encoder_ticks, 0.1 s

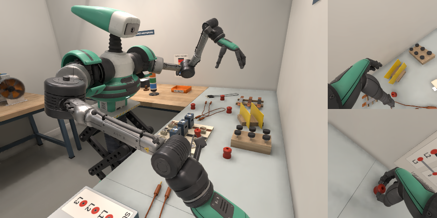R joints 98 49 -103 50 98 -41 1, 697 -436 834, -1 -1 -100, 100 0 -1, 22, tips 15 28 124, 24 65 125, 6 66 125, -10 40 63, -21 39 57. L joints 76 42 -28 102 51 -107 30, 565 249 1086, 0 0 -100, -100 0 0, 96, tips 15 12 123, 21 -106 124, 4 -106 125, -13 -107 122, -28 -104 102. Torso joints 200. Base. Camera 718 -676 1216, -47 81 -36, 87 49 -6
3160,2606,873,2620,3158,1581,2057,22,15,28,124,24,65,125,6,66,125,-10,40,63,-21,39,57,2915,2521,1735,3214,2625,827,2393,96,15,12,123,21,-106,124,4,-106,125,-13,-107,122,-28,-104,102,200,0,0,2048

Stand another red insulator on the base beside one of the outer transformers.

3207,2641,847,2713,3088,1564,2171,8,17,43,119,23,57,123,6,59,122,-10,41,61,-21,40,55,2914,2522,1735,3215,2626,827,2393,96,15,12,123,21,-106,124,4,-106,125,-13,-107,122,-28,-104,102,200,0,0,2048
